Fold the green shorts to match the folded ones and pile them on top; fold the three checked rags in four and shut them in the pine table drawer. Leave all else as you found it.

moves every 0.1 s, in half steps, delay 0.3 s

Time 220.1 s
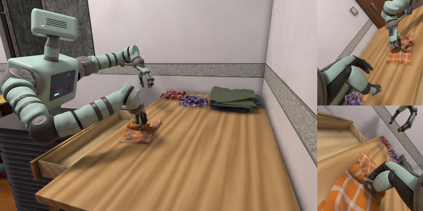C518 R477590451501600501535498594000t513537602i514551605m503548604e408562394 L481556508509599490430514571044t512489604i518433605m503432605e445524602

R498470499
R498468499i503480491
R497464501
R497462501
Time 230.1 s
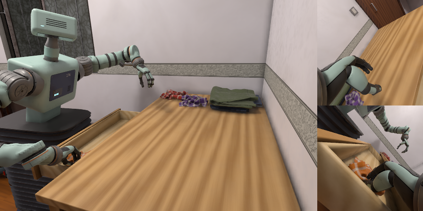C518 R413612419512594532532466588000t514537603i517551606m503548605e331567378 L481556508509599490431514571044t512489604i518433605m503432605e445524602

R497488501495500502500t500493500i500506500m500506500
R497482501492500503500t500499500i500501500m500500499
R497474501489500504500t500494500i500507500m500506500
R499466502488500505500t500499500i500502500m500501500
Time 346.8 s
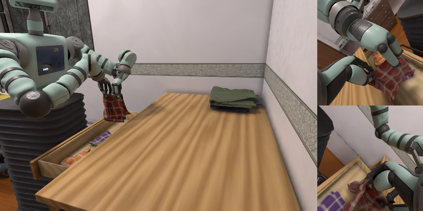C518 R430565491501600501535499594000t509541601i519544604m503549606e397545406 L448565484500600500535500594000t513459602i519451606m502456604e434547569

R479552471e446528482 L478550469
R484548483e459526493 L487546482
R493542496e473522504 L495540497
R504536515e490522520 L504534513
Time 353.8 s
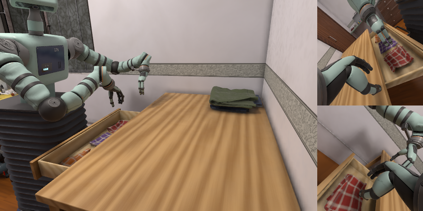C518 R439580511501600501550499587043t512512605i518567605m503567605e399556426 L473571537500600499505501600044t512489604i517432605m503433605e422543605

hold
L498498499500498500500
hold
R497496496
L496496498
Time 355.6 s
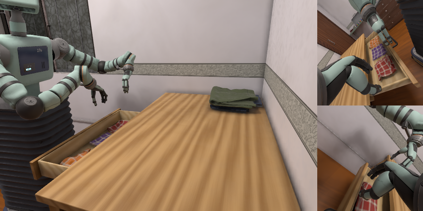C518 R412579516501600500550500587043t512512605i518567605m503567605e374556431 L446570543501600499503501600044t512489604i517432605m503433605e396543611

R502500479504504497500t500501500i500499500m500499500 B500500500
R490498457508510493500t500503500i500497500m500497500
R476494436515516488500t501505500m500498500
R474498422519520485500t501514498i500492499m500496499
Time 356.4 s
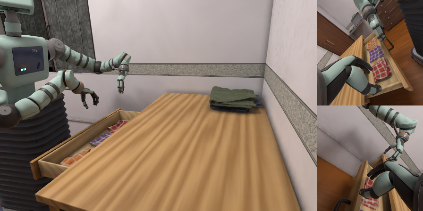C518 R405580504509599510559487580035t513517604i518564605m503565605e355561419 L441570544501600499503501600044t512489604i517432605m503433605e390543612

R470508431516522481500t500502500i500498500m500499500e378512470
R466510434515520479500t501511497i500492498m500496499e374506479
R464514433515520479500t500502500i500497500m500497500e376496484
R464518435513520478500t500501500i500499500m500499500
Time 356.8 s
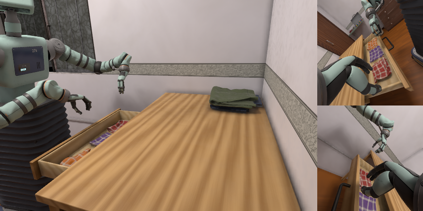C518 R401581487522595521569469565027t513521604i517559605m503561605e331565407 L442571544500600499503501600044t512489604i517432605m503433605e390543612

R464520437514520476500t500508498i500495499m500496499
R464524439514520476500t500500502i500498501m500497501
R463526444513520478500i500498501m500497501
R468528448513520478500t499498502i500499501m500497501
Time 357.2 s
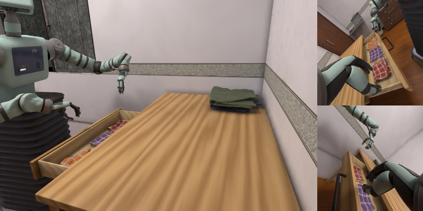C518 R394584473541587527571451550018t513526603i517555605m503557605e303564403 L442571544500600499503501600044t512489604i517432605m503433605e390543612

R473530455513518475500t500501500i500497500m500495500
R479534462513518475500t500506498i500496499m500498499
R482540469511520474500t500502500i500498500m500498500
R485546472509518473500t500502500i500498500m500497500
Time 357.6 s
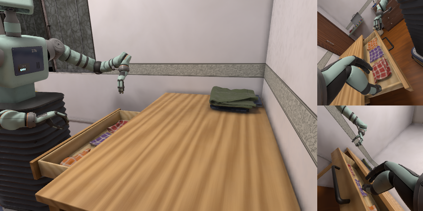C518 R388588461557577529568436535015t513527604i517553605m504555605e281560407 L442571544500600499503501600044t512489604i517432605m503433605e390543612

R488552474509516473500t501506498i500496498m500497499
R491558478509516473500t500500501i500499500m500498500
R495556484507518472500t500502501i500497501m500496501
R498548490506516474500i500499502m500497501
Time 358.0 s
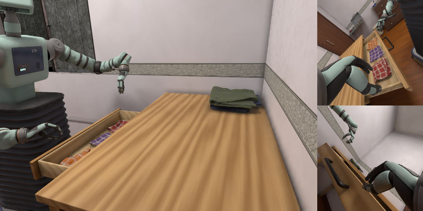C518 R384597453575561525558421520008t513530604i517549605m504551605e274563417 L442571544500600499503501600044t512489604i517432605m503433605e390543611

R504538496505514480500t500504500i500496500m500495500
R508528497504510484500t500505499i500495499
R508520497501506489500t501511496i500492497m500496498
R508512497501504494500t502521490i499486493m500493496
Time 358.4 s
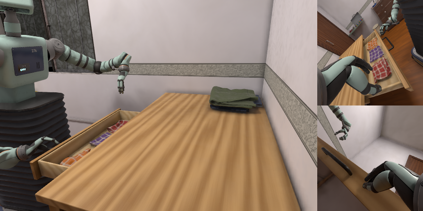C518 R383610448590540518540409508003t513532605i517547606m504547606e278571427 L442571544500600499503501600044t512489604i517432605m503433605e390543611

Rt503523489i498484492m500493496
R499498497500502500500t502513495i499490496m500496499
R498498499t502504499i500496499m501500501
Rt501498500i499499500m501501501
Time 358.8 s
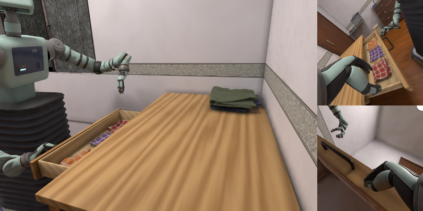C518 R386615447594531513531405504000t512537603i518543605m503542604e284575432 L442571544500600499503501600044t512489604i517432605m503433605e390543611

Ri500498500
hold
R501496498
R504496497
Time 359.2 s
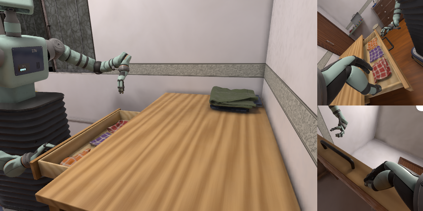C518 R386616447594531512531405504000t512537603i518544606m504542605e285575432 L442571544500600499503501600044t512489604i517432605m503433605e390543612

R511496496500502500500i499498499
R517494493500504500500
R520494492500504500500
R522496491500504500500
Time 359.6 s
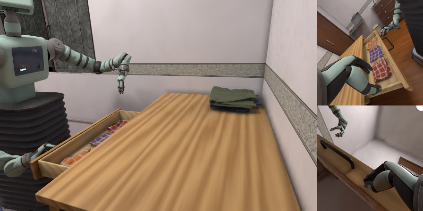C518 R386615447594531512531405504000t512536603i519543606m504543605e285575432 L442571544500600499503501600044t512489604i517432605m503433605e390543611

R531498487500504500500
R534500486500506500500
R537498485500506500500
R537498485500504500500
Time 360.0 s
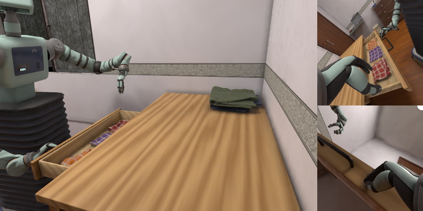C518 R390615446594531510531405503000t512535603i518543605m504539603e287576433 L441570544501600499503501600044t512489604i517432605m503433605e390543611

R538498483500504500500i500498499
R539498484500506500500
R540498482500506500500
R541498480500504500500
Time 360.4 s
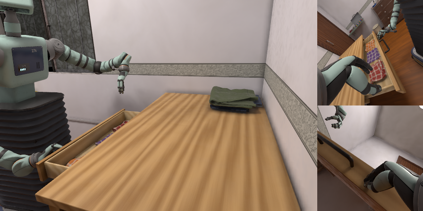C518 R397615443595531506531405502000t512535603i518543605m504540603e292578434 L442571544500600499503501600044t512489604i517432605m503433605e390543611

R543498481500504500500
R542498483500506500500
R540498482502506501500
R540498482502506501500
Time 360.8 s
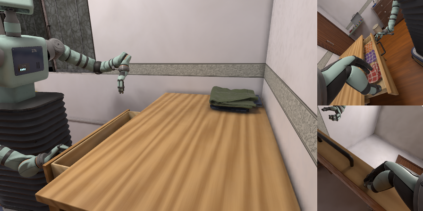C518 R405615440595531503531405501000t512535603i518543605m504539603e299580434 L442571544500600499503501600044t512489604i517432605m503433605e390543611

R539498484500504500500
R540498482500504500500
R543498481500504500500 L499498497
R543498481500504500500
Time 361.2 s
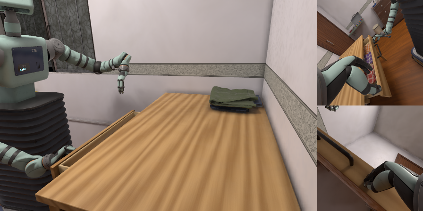C518 R413615437595531499531405499000t512535603i518543605m504539602e306581435 L442571544500600499503501600044t512489604i517432605m503433605e390543611

R542498483500506500500
R542498483500506500500m499504502
R539498484500504500500
R535498484500504500500
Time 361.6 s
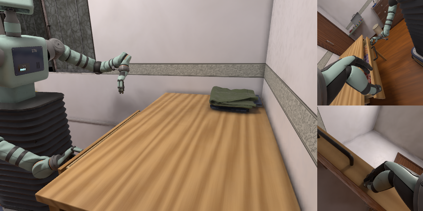C518 R422615434595531496531405498000t512535603i518542605m504539602e315581435 L442571544500600499503501600044t512489604i517432605m503433605e390543611

R532498485500504500500
R531498487500504500500m500503502
R529498488
R524496488500502500500
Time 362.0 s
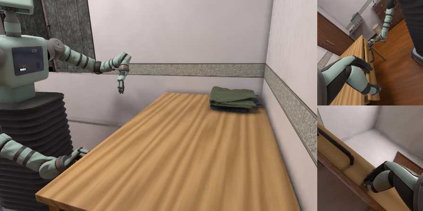C518 R430615431595531493531405497000t512535603i518542605m503540602e323580436 L442571544500600499503501600044t512489604i517432605m503433605e390543611

R521496490
R520498492500502500500
R515498492
R512496495
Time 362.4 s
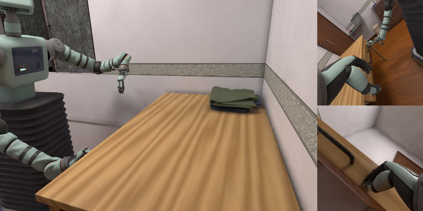C518 R435615429595531491531405497000t512535603i518542605m504540603e330579436 L442571544500600499503501600044t512489604i517432605m503433605e390543611

R507498495
hold
R504498496
Rt500502499
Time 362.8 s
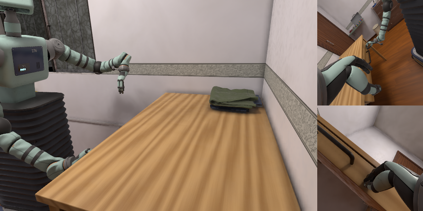C518 R438615428595531490531405497000t512535603i518542605m504540603e333578436 L442571544500600499503501600044t512489604i517432605m503433605e390543611

hold
R504496497502502501500
R504496496
R507498495500500500500
R510498494
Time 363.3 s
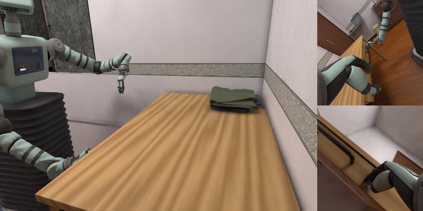C518 R438615428595531490531405497000t512534603i518542605m504540603e333578436 L442571544500600499503501600044t512489604i517432605m503433605e390543611

R513498493
R515498492
R513498493
R510498494
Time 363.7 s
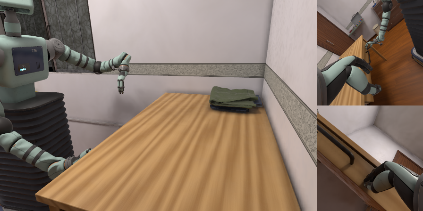C518 R439615428594531489531405496000t512534603i518541605m504540603e334578436 L442571544501600499503501600044t512489604i517432605m503433605e390543611

R513498493
hold
hold
R500500496 Lm500499500
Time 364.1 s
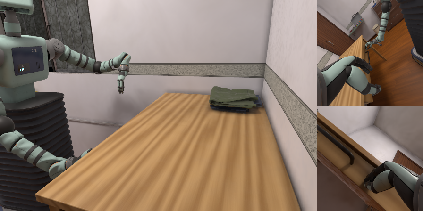C518 R440615427594531489531405496000t512534603i518541604m504539602e337577436 L441571544501600499503501600044t512489604i517432605m503433605e390543611

R488500501t500501500i500503501m500505503 Lt501501500i500499500m500498500
R470496507499498502500t500497500i500505501m500507502
R453494512t500494501i500507501m500507502 Lt500502500i500498500m500498500
R446492513501498503500t500492501i500508501m500508501 Lt500502500
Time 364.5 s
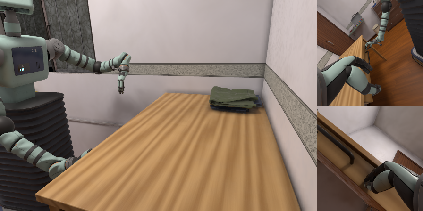C518 R440615427594531489531405496000t512534603i518542605m504540603e336577436 L442571544500600499503501600044t512489604i517432605m503432605e390543611

R448494514501496503500t500496500i500505500m500504500 Lt500502500i500498500m500498500
R451494513500494504500t500493500i500508500m500508500 Lt500503500i500497500m500497500
R453492510501494507500t501498500i500502499m500502500 Lm500498500
R453486508500494509500t501493500i500507499m500507500 Lt500504500i500496500m500496500
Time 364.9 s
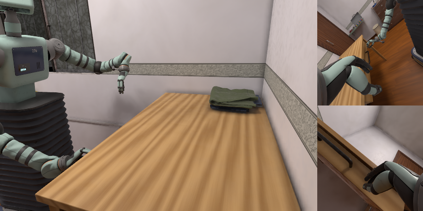C518 R430615430594534491534406497008t512529604i518549606m504549605e324580436 L442571544500600499503501600048t513491604i518430605m503430605e390543612

R451480509500494509500t501498501i499502500m500503500 Lt500502500i500498500m500498500
R451478509500492509500t500493500i499508500m500508500 Lt500505500i500496500m500495500
R453476508501492507500t500497500i500503500m500503500 Lt500502500i500498500m500498500
R456474507501494507500t500493500i500507500m500507500 Lt500505500i500495500m500495500
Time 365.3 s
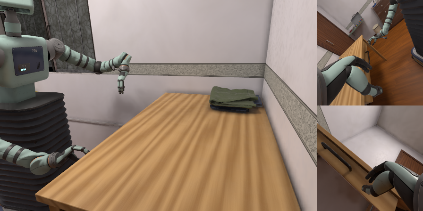C518 R420613432592540495540408498018t513524604i518555605m504554605e309581435 L442571544500600499503501600054t513494604i518427605m503427605e390543612

R459472506500494509500t500498500i500501500m500501500 Lt500502500i500498500m500498500
R462470503502494510500t500493500i500506500m500506500 Lt500506500i500495500m500495500
R465470503501492512500t500498500i500502500m500502500 Lt500502500i500498500m500498500
R468466502500492513500t500493500i500507500m500507500 Lt500506500i500494500m500494500
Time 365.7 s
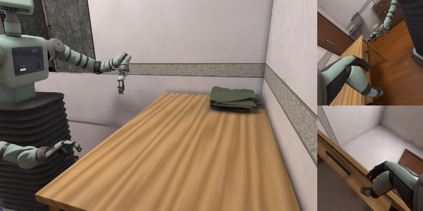C518 R410608434589546499546411500030t513518604i518561605m504561605e296579433 L442571544500600499503501600062t512498604i518423605m503423605e390543611

R470462501498492517500t500498500i500502500m500502500 Lt500502500i500498500m500498500
R475458501497492519500t500493500i500507500m500507500 Lt500506500i500494500m500494500
R477454502499492520500t500498500i500502500m500501500 Lt500503500i500498500m500498500
R479456501500492518500t500493500i500507500m500507500 Lt500506499i500495499m500494500
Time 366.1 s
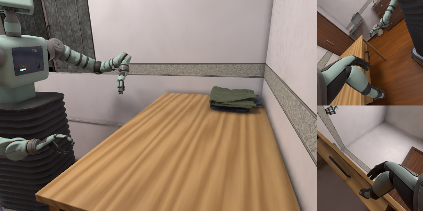C518 R403603435584554504554416502037t512514604i518564605m504564605e285574429 L442571544500600499503501600069t512501604i518420605m503420605e390543611

R482460500499492515500t500498500i500501500m500501500 Lt500502500i500498500m500497500
R487468500499494511500t500493500i500506500m500507500 Lt501504499i500496499m500495500
R491476500499496506500t500490500i500510500m500510500
Rt500485500i500515500m500516500
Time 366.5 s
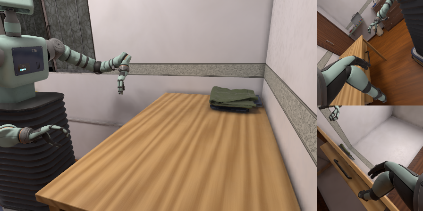C518 R397593435573567508567426507050t512508604i518571605m503571605e278569423 L442571544500600499503501600080t512508604i518414605m503414606e390543611

Rt501486499m500515500 Lt500501500
R500496500500500500500i500508499
Ri500504499
R497498501
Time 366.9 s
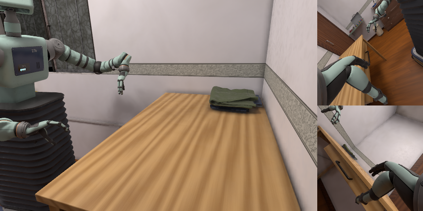C518 R395589436570571510570429509075t512496605i518584606m503583606e277566419 L442571544500600499503501600080t513511603i518411604m503410606e390543611

R497498501
hold
hold
hold
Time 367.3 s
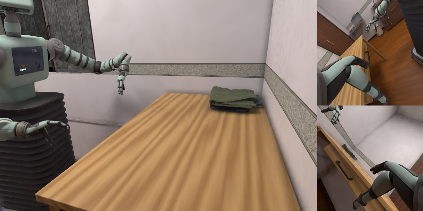C518 R395589436570571510570430509081t513490604i518589604m503590606e277566419 L442571544500600499503501600080t513511603i518411604m503410606e390543611

hold
hold
hold
hold
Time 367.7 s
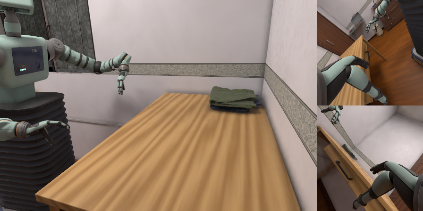C518 R395589436570571510570430509081t513490603i518589604m503590606e277566419 L442571544500600499503501600080t513511603i518411604m503410606e390543611

hold
hold
hold
hold
